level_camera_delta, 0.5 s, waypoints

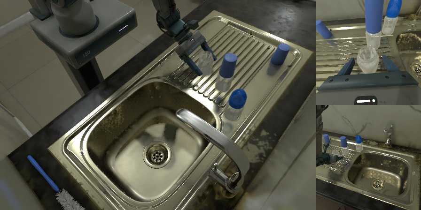R 141 624 588, 61 59 -53, -65 -1 -76, 84. Camera 1516, -5 83 55, 100 7 0

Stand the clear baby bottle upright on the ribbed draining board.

R466426530500500500500
